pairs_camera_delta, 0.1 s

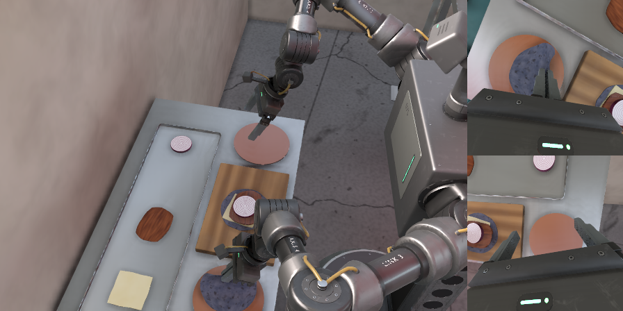R 50 -101 1408, -46 59 66, -8 -77 64, 110. L -16 292 1163, -46 57 68, -1 -77 64, 3. Camera 1136, 0 -64 -76

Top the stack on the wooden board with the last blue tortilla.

R: position x=+1 y=+0 z=+0 rotation rx=+0.0 ry=+0.0 rz=+0.0 | L: position x=+1 y=-39 z=-36 rotation rx=-0.1 ry=+3.5 rz=+4.3 grip=+2
